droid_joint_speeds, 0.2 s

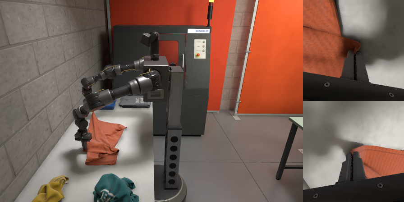R joints 81 5 -125 33 -68 28 34, 632 -230 97, -14 0 -99, -99 0 14, 2. L joints 77 22 -120 68 -53 1 42, 567 260 23, 0 0 -100, 99 -13 0, 2. Torso joints 857. Base. Camera 89 1522 934, -1 -92 -39, -100 1 1

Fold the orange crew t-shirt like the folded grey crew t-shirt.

[0.05, 0.02, 0.03, 0.07, -0.04, -0.02, -0.01, 0.96, 0.23, 0.06, 0.07, 0.18, -0.21, 0.08, -0.02, 1.00, 0.000, 0.000, 0.000, 0.00]
